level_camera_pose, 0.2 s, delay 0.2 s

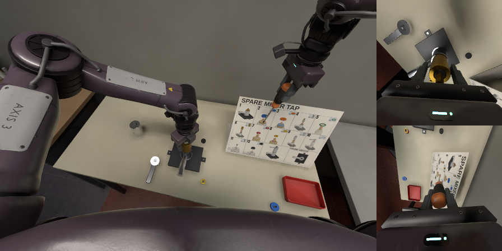R 321 350 372, 0 100 0, -3 0 100, 29. L -13 593 310, 0 100 0, 73 0 69, 58. Base. Head 0 55. Camera 733, 0 82 57, 100 0 0
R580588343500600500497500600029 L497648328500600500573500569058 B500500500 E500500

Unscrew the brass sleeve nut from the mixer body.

R580588343500600500498500600000 L497648327500600500599500488058
